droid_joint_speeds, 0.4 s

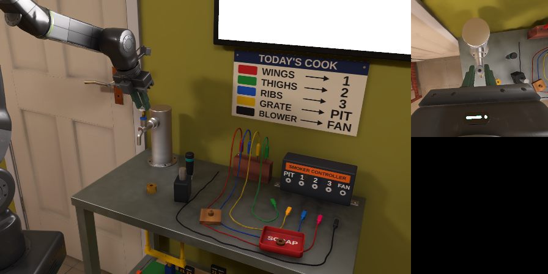R joints 26 19 89 0 47 0, 493 -283 241, 37 -18 -91, -44 -90 0, 21. Torso joints 385. Camera -612 -515 596, 92 3 -38, 4 -100 1

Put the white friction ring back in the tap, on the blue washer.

[0.01, 0.02, 0.00, 0.02, -0.02, -0.01, 0.83, 0.000]
